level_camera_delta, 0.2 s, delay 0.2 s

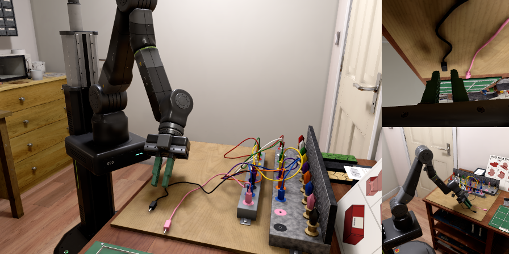R -77 351 658, -17 74 -66, 97 0 -25, 17. Camera 407, 0 30 95, 100 0 0

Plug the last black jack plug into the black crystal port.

R496506498498498501500
